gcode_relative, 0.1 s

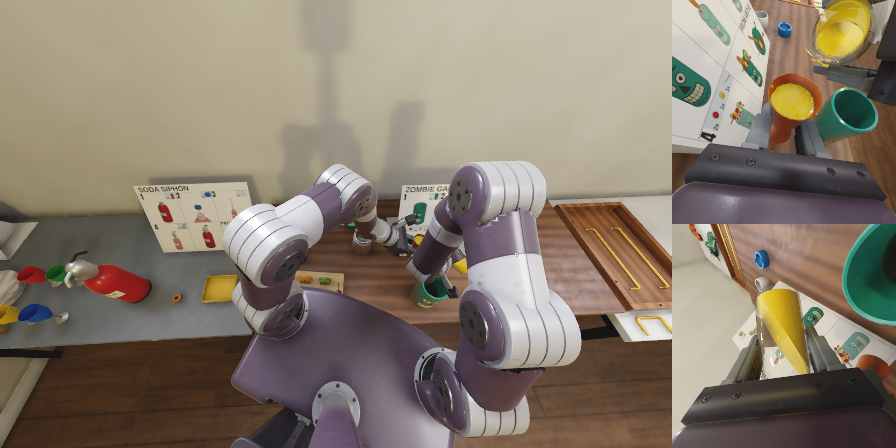R 420 -200 218, 66 -49 -57, -36 47 -81, 59. L 427 -95 164, 28 -77 -58, -94 -34 0, 34. Base. Camera 7 27 856, 49 21 -84, 38 -92 0

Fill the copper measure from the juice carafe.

T1 G91 G1 X-0.3 Y-1.3 Z-3.6 A5.1 B-0.7 C-0.1 S49.3
T2 G91 G1 X-0.6 Y-0.5 Z0.9 A0.0 B0.1 C-0.5 S23.6
